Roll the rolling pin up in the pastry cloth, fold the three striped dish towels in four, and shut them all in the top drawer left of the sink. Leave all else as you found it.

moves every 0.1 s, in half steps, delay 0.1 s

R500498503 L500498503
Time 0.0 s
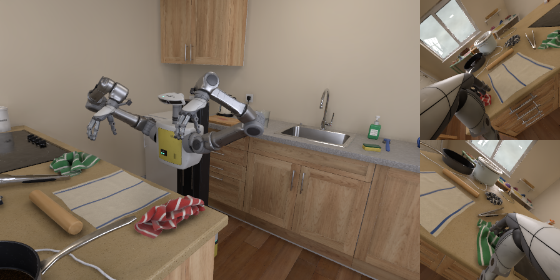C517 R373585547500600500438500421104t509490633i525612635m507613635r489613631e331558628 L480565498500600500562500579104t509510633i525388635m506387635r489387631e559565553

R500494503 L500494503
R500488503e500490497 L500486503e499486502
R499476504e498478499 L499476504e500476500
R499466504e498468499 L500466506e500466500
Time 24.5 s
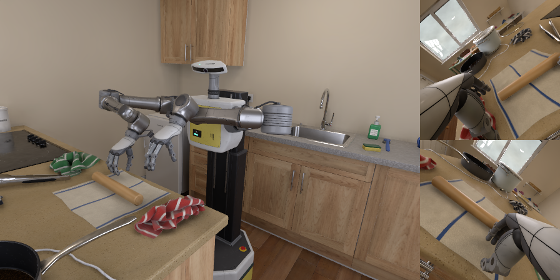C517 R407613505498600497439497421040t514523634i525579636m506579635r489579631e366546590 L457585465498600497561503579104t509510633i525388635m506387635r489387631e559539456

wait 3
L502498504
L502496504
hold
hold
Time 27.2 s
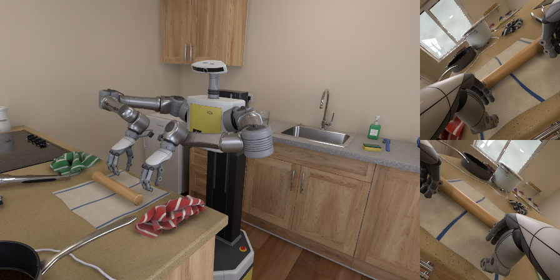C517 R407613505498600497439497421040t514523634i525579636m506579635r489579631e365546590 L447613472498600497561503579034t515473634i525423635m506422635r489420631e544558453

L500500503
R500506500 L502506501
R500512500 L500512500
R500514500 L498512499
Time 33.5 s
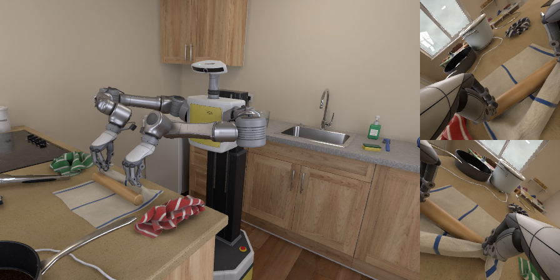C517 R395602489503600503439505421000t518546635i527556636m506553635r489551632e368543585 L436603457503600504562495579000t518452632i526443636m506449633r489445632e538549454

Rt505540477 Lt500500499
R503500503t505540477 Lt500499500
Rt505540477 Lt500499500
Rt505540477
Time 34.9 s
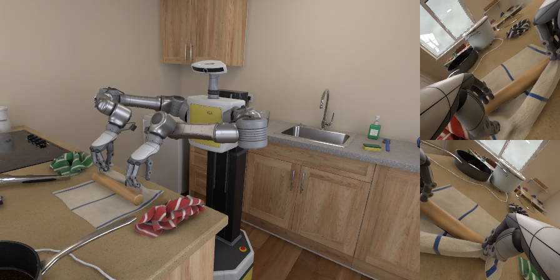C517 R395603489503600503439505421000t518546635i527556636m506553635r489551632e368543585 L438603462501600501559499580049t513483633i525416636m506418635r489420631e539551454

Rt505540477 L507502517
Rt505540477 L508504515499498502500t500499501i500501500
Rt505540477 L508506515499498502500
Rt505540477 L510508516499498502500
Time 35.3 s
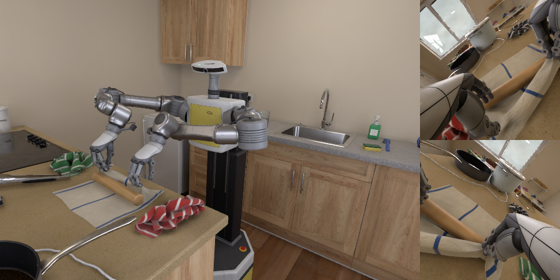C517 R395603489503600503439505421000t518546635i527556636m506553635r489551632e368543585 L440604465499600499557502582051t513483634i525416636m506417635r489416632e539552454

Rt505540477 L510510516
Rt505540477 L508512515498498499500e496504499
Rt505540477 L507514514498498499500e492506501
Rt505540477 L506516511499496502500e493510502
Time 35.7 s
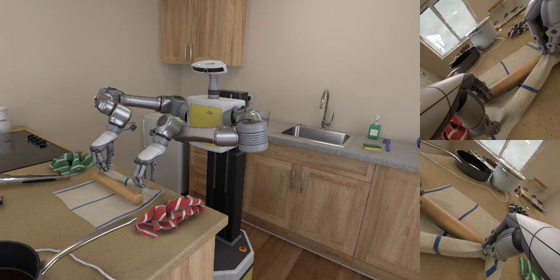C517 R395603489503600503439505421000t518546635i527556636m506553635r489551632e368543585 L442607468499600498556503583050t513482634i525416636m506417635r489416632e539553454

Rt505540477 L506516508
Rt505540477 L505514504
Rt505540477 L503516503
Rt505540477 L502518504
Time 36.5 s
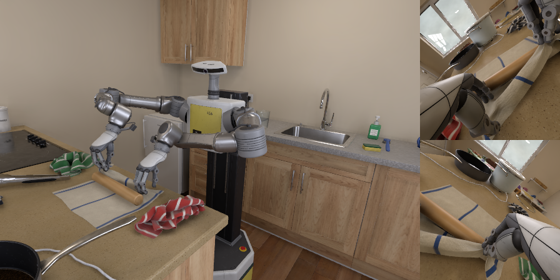C517 R395603489503600503439505421000t518546635i527556636m506553635r489551632e368544585 L443614470498600497555503584050t513482634i525416636m506417635r489416632e539558454

Rt505540477 L502508501
Rt505540477 L502508501
Rt505540477
Rt505540477 L500502503
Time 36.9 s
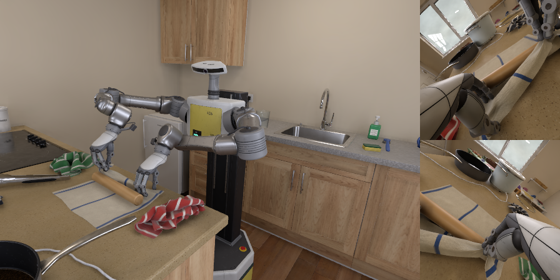C517 R395603489503600503439505421000t518546635i527556636m506553635r489551632e368544585 L443616470498600497555503584050t513482634i525416636m506417635r489416632e539559454

Rt505540477
Rt505540477
Rt505540477 Lt500499499i500502499r500501500
Rt505540477 Lt501495500i500506500m500504500r500505500
Rt505540477 Lt501492500i500508500m500508500r500508500
Rt505540477 L502502501t502489500i500510500m500510500r500510500
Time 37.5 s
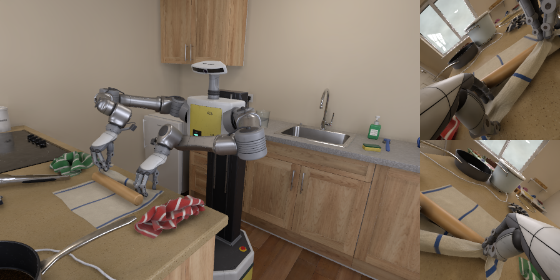C517 R395603489503600503439505421000t518546635i527556636m506553635r489551632e368544585 L443617470498600497555503584046t513482634i525420636m506419635r489419632e539560454

Rt505540477 Lt502488500i500511500m500511500r500510500
Rt505540477 Lt502488500i500506500m500510500r500506500
Rt505540477 Lt502490500i500505500m500505500r500506500
Rt505540477 Lt501494500i500503500m500503500
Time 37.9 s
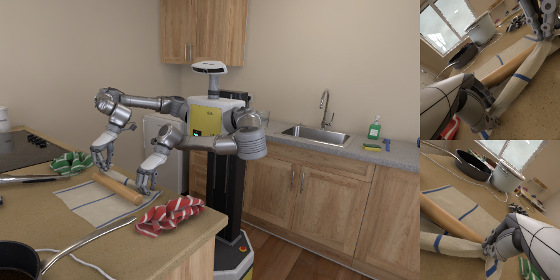C517 R395603489503600503439505421000t518546635i527556636m506553635r489551632e368544585 L443616470498600498555503584023t515471635i525431636m506432635r489430632e539560454

Rt505540477 Lt500496499r500503500
Rt505540477 Lt502481494i498510497m500506498r500505500
Rt505540477 Lt504469488i498516494m500509496r500507500
Rt505540477 Lt502475491m500508497
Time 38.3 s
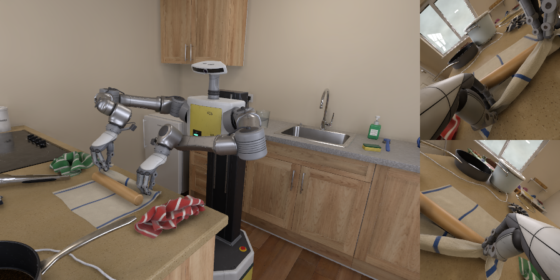C517 R395603489503600504439505421000t518546635i527556636m506553635r489551632e368544585 L443617470498600497555503584004t517458632i524439634m506437634r489436632e539560454

Rt505540477 Lt500488496i499507498m500504499
Rt505540477 Lt500492497i499505498
Rt505540477 Lt499497499i499504499m500503500r500502500
Rt505540477 Lt499500500i500503499m500502500
Rt505540477 Lt499496499i499505499m500503499
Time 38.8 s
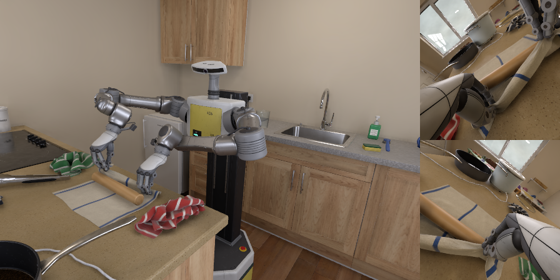C517 R395603489503600503439505421000t518546635i527556636m506553635r489551632e368544585 L443617470498600497555503584000t518455631i524440634m506439635r489441632e539560454

Rt505540477 Lt500494499m500503499r500501500
Rt505540477 Lt500494498
Rt505540477 Lt500493498i499506498m500504499r500501500
Rt505540477 Lt500493498r500502500
Rt505540477 Lt500493498
Rt505540477 Lt500493498
Rt505540477 Lt500493498i499507498
Rt505540477 Lt500493498
Rt505540477 L500492500t500492497m500505498
Rt505540477 L501482498500502500500t500492497r500501500
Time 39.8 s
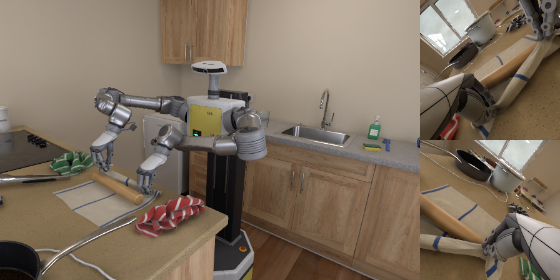C517 R395603489503600503439505421000t518546635i527556636m506553635r489551632e368544585 L443617470498600497555503584000t518455633i524440635m507439635r489444632e539560454

Rt505540477 L501474496t500492497i499507497
Rt505540477 L500472494500502500500t500492497
Rt505540477 L497472492501504498500t500491497
Rt505540477 L495474488503504497500t500492497
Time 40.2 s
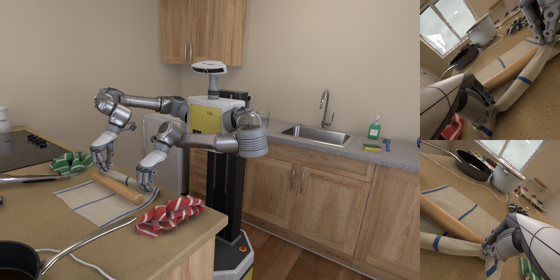C517 R395603489503600504439505421000t518546635i527556636m506553635r489551632e368544585 L442613469498600497556503583000t518455633i524441635m507440635r489445632e539557454

Rt505540477 L495476485503504497500t500492497
Rt505540477 L492476485t500492497
Rt505540477 L492478485503504500500t500492497e499480502
Rt505540477 L492482485504504498500t500492497
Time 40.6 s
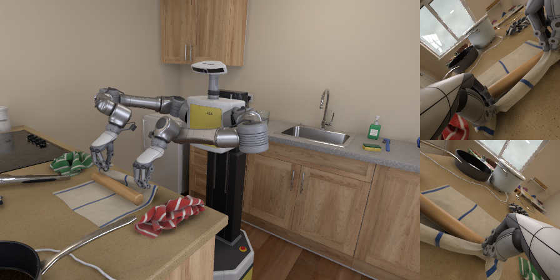C517 R395603489503600503439505421000t518546635i527556636m506553635r489551632e368544585 L441608465500600499558501581000t518455633i524440635m507440635r489445632e540553454

Rt505540477 L492484482504502498500t500492497
Rt505540477 L490484481503502497500t500492497
Rt505540477 L489486480503504497500t500492497
Rt505540477 L487488481504504498500t500492497
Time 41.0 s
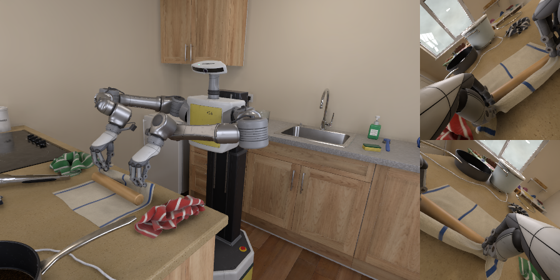C517 R395603489503600503439505421000t518546635i527556636m506553635r489551632e368543585 L439604461502600502560497580000t518455633i524440635m507440635r489445632e539550454

Rt505540477 L493490486t500492497
Rt505540477 Lt500492497
Rt505540477 Lt500492497
Rt505540477 Lt500492497
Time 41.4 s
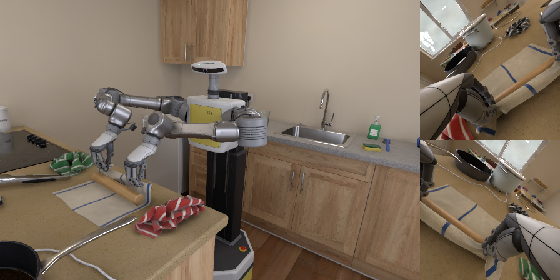C517 R395603489503600503439505421000t518546635i527556636m506553635r489551632e368543585 L437603458503600504561495579000t518455633i524441635m507440635r489445632e539549454

Rt505540477 Lt500492497
Rt505540477 Lt500492497
Rt505540477 Lt500492497
R500498500t505540477 L498498499t500492497
R497498497503500500500t505540477 L495498493501500498500t500492497
R494498492t505540477 L492498488503500497500t500492497
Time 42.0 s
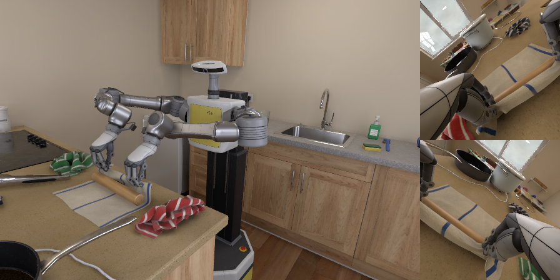C517 R395603489503600503439505421000t518546635i527556636m506553635r489551632e368543585 L437603458503600504561495579000t518455632i524441635m507440635r489445632e539549454

R492498491503500497500t505540477 L491498487503500497500t500492497
R492498491t505540477 L491498487t500491497
R492498491501500498500t505540477 L492498485501500498500t500491497
R492498491503500500500t505540477 L492498485501500498500t500492497
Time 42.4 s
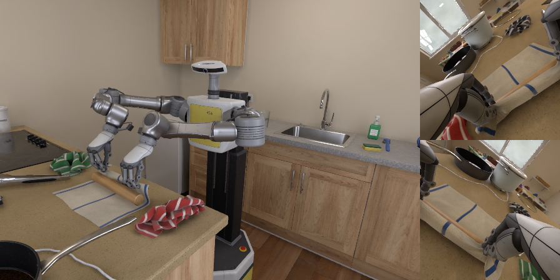C517 R394603487505600506439508421000t518546635i527556636m506553635r489551632e368544583 L435603455505600506561492579000t518455632i524441635m507440635r489445632e537549454

R491500489t505540477 L491498487503500500500t500492497
R491500489501500498500t505540477 L491498487503500500500t500492497
R491500489503500497500t505540477 L492498488503500497500t500492497
R491498489t505540477 L491498487t500491497
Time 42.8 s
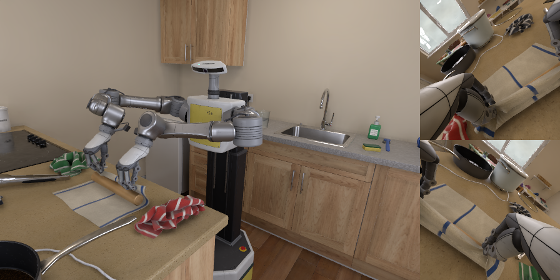C517 R391603485506600508439510421000t518546635i527556636m506553635r489551632e369545582 L432603452506599508561490578000t518455633i524441635m507440635r489445632e535549455

R491500489501500498500t505540477 L491498487501500498500t500491497
R491500487501500498500t505540477 L491500487503500500500t500492497
R491500487503500497500t505540477 L491500487503500500500t500492497
R491500487t505540477 L491502487503500497500t500492497
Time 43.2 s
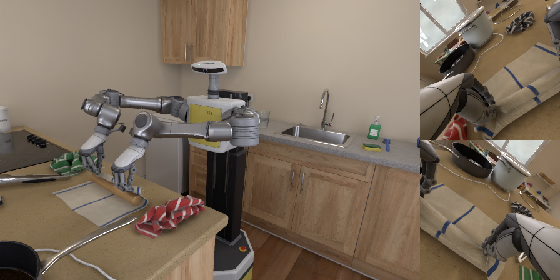C517 R389603482508599509439512422000t518546635i527556636m506553635r489551632e370545579 L430603449508599510561487578000t518455633i524441635m507440635r489445632e532549455

R491502487503500500500t505540477 L491502487503500497500t500492497
R489502488503500500500t505540477 L491500489t500491497e482500503
R489502488501500498500t505540477 L491502489501500498500t500491497e480496504
R492502488501500498500t505540477 L492502488501500498500t500492497e480500504
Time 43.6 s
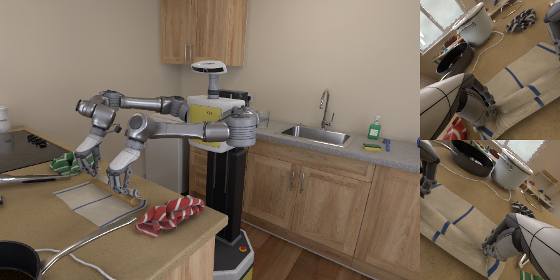C517 R387604479509599512439515422000t518546635i527556636m506553635r489551632e371546577 L428604446510599512561485578000t518455633i524441635m507440635r489445632e529549455

R491506489503500497500t505540477 L492504488503500500500t500492497
R491504489t505540477 L491504487503500500500t500492497
R491506489503500500500t505540477 L492508488503500497500t500492497
R492506491503500500500t505540477 L492506491t500492497
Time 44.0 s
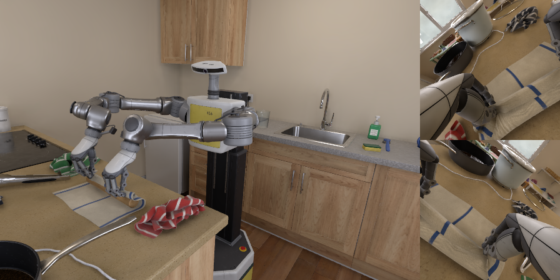C517 R384605476511598514440518422000t518546635i527556636m506553635r489551632e372548574 L425605443511598514561482577000t518455633i524440635m507440635r489445632e526549456

R497504495t505540477 Lt500491497
Rt505540477 Lt500491497
Rt505540477 Lt500492497
Rt505540477 Lt500492497
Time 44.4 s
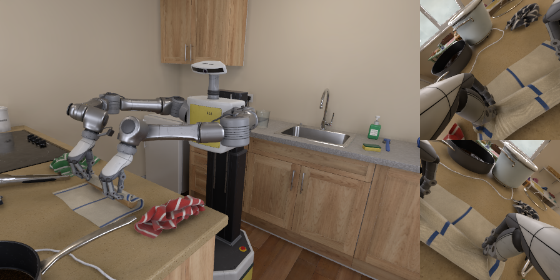C517 R383606474512598515440519422000t518546635i527556636m506553635r489551632e373549572 L424606441512598515561481577000t518455633i524440635m507440635r489445632e524550457

Rt505540477 Lt500492497
Rt505540477 Lt500492497
R498500499t505540477 L498500499t500492497
R495502493501500498500t505540477 L495502493501500498500t500492497
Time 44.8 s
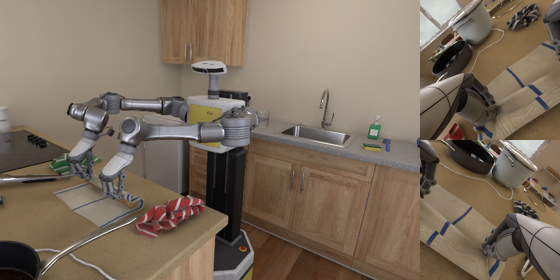C517 R383606474511598515440519422000t518546635i527556636m506553635r489551632e373549572 L424606441512598514561481577000t518455633i524440635m507440635r489445632e525550457

R492504491t505540477 L494504489t500492497
R492506491t505540477 L492506491t500491497
R494508492500500500500t505540477 L494508492t500491497
R495508493t505540477 L494508492502500501500t500492497
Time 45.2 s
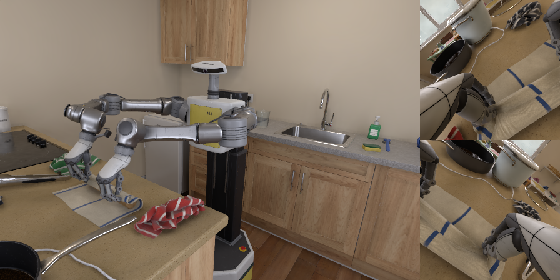C517 R382607472512598516440520423000t518546635i527556636m506553635r489551632e374550570 L423608439513598515560480577000t518455633i524440635m507440635r489445632e522551457

R495508493501500498500t505540477 L494508492503500500500t500492497
R495508493t505540477 L495508493t500492497
R495510493t505540477 L495508493t500492497
R494510495502500501500t505540477 L495510493501500498500t500492497
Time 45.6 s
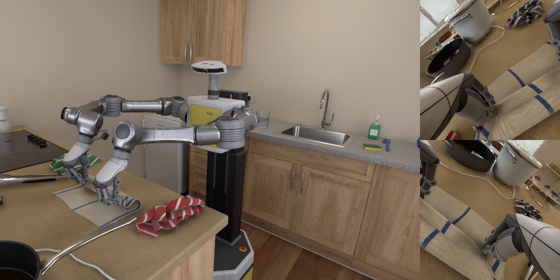C517 R380610470513598517440521423000t518546635i527556636m506553635r489551632e376551568 L421610437513598517560479577000t518455633i524440635m507440635r489445632e520552458

R495512496t505540477 L498512496t500492497
R498512499500500500500t505540477 L500512497t500491497
R500512500t505540477 L500512500t500491497
R502512501t505540477 L500514500t500492497
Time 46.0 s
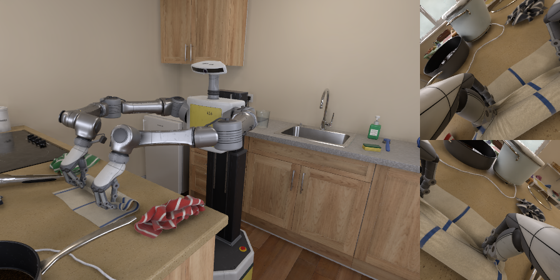C517 R379613469513598517440522423000t518546635i527556636m506553635r489551632e376553567 L420612436514597518560477577000t518455633i524440635m507440635r489445632e518554458

R502510501500500500500t505540477 L502510501t500492497
Rt505540477 Lt500492497
Rt505540477 Lt500492497
Rt505540477 Lt500492497
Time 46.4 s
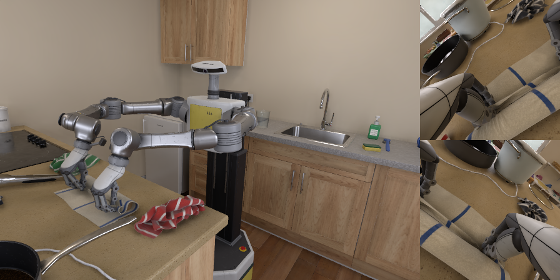C517 R379615469514598517440522423000t518547635i527556636m506553635r489551632e377554567 L420615436514597518560478577000t518455633i524440635m507440635r489445632e518555458

Rt505540477m500490494 Lt500492497
R502498501t504533483i493479490m500494496r500504500 L500498500t500495498i500504498m499501499r500497500
R501498498t500509494i497497497m500506499r500512501 L498498499t498506500i501495500m499494500r500491500
R500498497t497485500i500517501m499517501r500524502 L498498499t497516502i501487501m500487501r500487500
R497498497t496477501i500520500m499517500r500517500 L497498497t497518502i500485501m500486501r500484500
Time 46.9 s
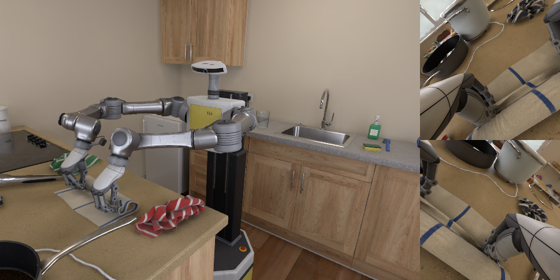C517 R379615468514598518440522423000t518549633i526553635m507557635r489556632e377554566 L420615435514597518560477577000t518456632i525440634m506439635r489442632e518555458

R497496497t496476501i500517500m499515500r500508498 L497496497t497516501r500488500
R497496497t498488500m500506500r500504498 L500496497499500502500t498511500i500496500
R498496499499500502500i499503500 L500496497t499503500
R500496497t500501500 L500498497t500498500
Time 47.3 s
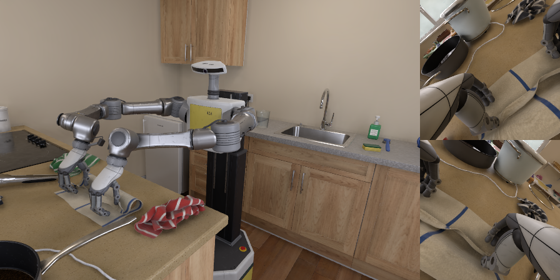C517 R378615467514598518440522423034t514525634i525574635m506575635r489573631e377554566 L419614434514598517560478577034t514476634i525425636m506425636r489425632e517555458

R500496497 L498498499
R497498497 L497498497497500500500
R497498497499500502500 L497496497
R500498497 L498496499
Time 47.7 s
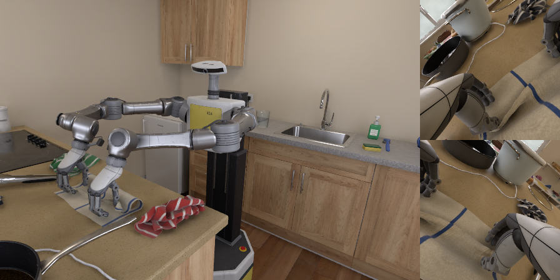C517 R377614466513598517440522423033t515526634i525575635m507575635r489576631e378554565 L418614433513598517560479577033t515474634i525425636m506425636r489425632e516556459

R501496498 L500498500
hold
hold
R500492497496500502500 L497492500497500503500
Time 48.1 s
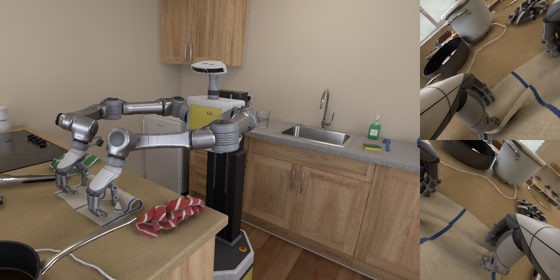C517 R377614466513598517440521423033t515526634i525575635m507575635r489576631e378554564 L418614433513598516560479577033t515474634i525425636m506425636r489425632e516556459

R498486493490500505500 L494486500493500505500
R499482492491500508500 L494480500491500508500
R501480496492500506500 L496478502491500508500
R501476498492500506500 L502476501491500508500e504488498
